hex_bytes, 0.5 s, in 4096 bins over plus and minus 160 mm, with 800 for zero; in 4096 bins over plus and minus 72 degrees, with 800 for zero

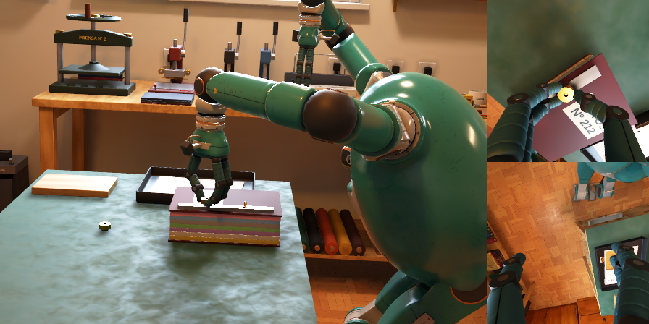R 189 257 1961, 0 100 0, -21 0 -98, 126, tips 0 -75 146, 12 74 147, -12 74 147. L -55 440 1397, -1 100 0, -79 -1 61, 14, tips 0 16 144, 12 -17 146, -12 -15 146. Base. Camera 538, 1 25 97, 100 -5 0

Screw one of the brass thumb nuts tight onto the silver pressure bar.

800800800800800800000800800800800800800800800800800800800800800800B388008D881C800741815800726816800800800
